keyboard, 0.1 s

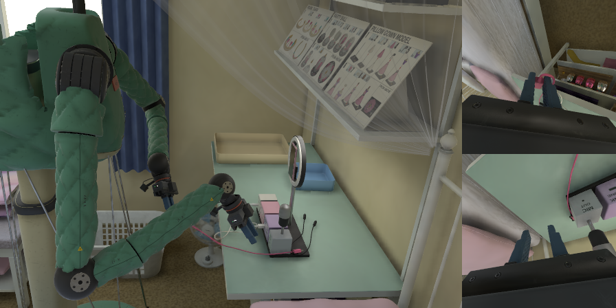R 118 814 1184, 55 83 -10, 17 0 99, 33. L -187 878 1412, 32 72 -61, 42 47 78, 15. Base. Camera 959, 2 40 92, 100 -5 0

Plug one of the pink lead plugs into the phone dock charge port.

L> x15
